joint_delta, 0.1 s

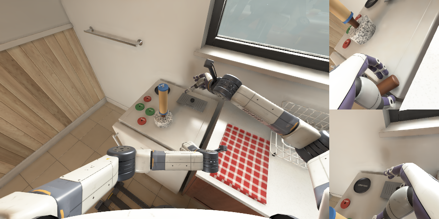R joints 51 45 -55 109 28 -58 107, 647 -138 301, 38 64 -67, 86 -51 -1, 96, tips 15 -12 123, 24 106 124, 7 106 125, -10 40 66, -21 39 59. L joints 40 -9 -92 77 7 -101 113, 402 -136 19, 0 0 -100, -90 -44 0, 44, tips 15 -17 124, 24 -76 125, 6 -76 125, -10 -40 66, -21 -39 60. Torso joints 857. Base. Head 0 49. Camera 128 0 715, 65 0 -76, 0 -100 0

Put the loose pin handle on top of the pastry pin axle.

Rt500501501i500500500m500500500r500500500l501500500 L500500500500500500500479t500488500i500512500m500511500r500500500l501500500 B500500500
